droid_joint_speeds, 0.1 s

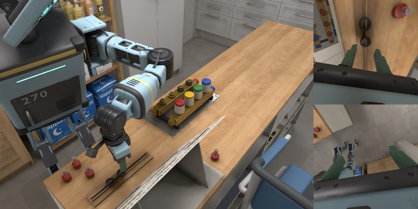R joints 39 132 6 117 -42 92 -157, 307 -395 344, 0 0 -100, 0 -100 0, 110. L joints 113 25 -92 95 -90 88 -23, 497 86 75, -1 0 -100, -100 6 1, 43. Torso joints 440. Base. Camera 989 -93 763, -62 43 -65, 59 80 -3

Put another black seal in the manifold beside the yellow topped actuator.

[-0.01, 0.00, 0.00, 0.00, 0.00, 0.00, 0.00, 0.00, -0.01, -0.02, -0.01, -0.03, -0.01, -0.01, 0.00, 0.61, 0.000, 0.000, 0.000, 0.00]
